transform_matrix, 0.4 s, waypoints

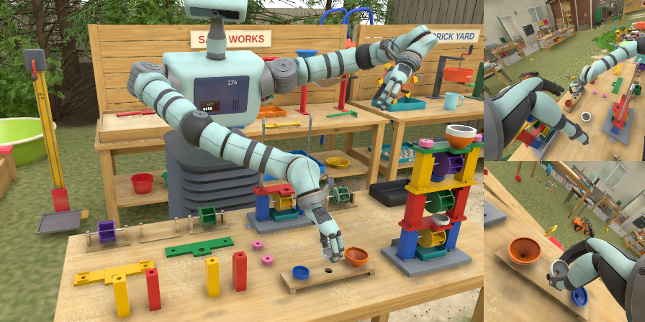R 659 94 73, 1 17 -99, 100 -5 0, 34, tips 13 15 105, 18 61 105, 4 62 105. L 476 333 381, -27 -42 -87, -84 54 0, 81, tips 13 10 103, 18 -89 104, 3 -90 105. Base. Camera 1275 -373 594, -87 34 -37, 36 93 1
right matrix: 0.051 0.999 0.010 0.659 0.984 -0.052 0.171 0.094 0.171 0.001 -0.985 0.073; gripper: 0.034; thumb: 0.013 0.015 0.105; index: 0.018 0.061 0.105; middle: 0.004 0.062 0.105
left matrix: -0.471 -0.840 -0.271 0.476 -0.727 0.543 -0.421 0.333 0.500 -0.001 -0.866 0.381; gripper: 0.081; thumb: 0.013 0.010 0.103; index: 0.018 -0.089 0.104; middle: 0.003 -0.090 0.105
base: 0.000 0.000 0.000

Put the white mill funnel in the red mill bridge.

right matrix: 0.050 0.999 0.007 0.604 0.984 -0.051 0.172 0.113 0.172 -0.002 -0.985 0.150; gripper: 0.018; thumb: 0.014 0.029 0.102; index: 0.017 0.052 0.103; middle: 0.004 0.056 0.103
left matrix: -0.471 -0.840 -0.271 0.476 -0.727 0.543 -0.420 0.333 0.500 -0.001 -0.866 0.381
